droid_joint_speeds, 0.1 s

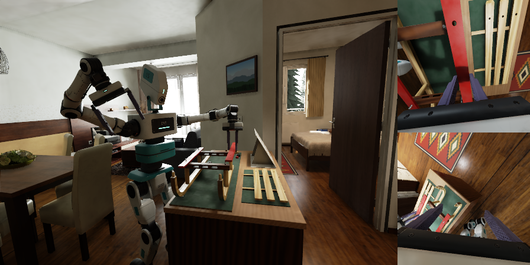R joints -6 115 33 79 -49 101 -129, 408 -435 445, 26 32 -91, -60 -69 -42, 128. L joints 98 36 -87 74 -79 88 -30, 577 184 230, 9 -23 -97, 93 37 0, 35. Torso joints 386. Base. Camera 1106 -858 504, -60 79 -14, 80 60 -5

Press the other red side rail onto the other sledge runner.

[0.00, 0.00, 0.00, 0.00, 0.00, 0.00, 0.00, 0.00, -0.02, 0.08, 0.00, 0.20, -0.01, -0.04, 0.11, 0.80, 0.000, 0.000, 0.000, 0.00]
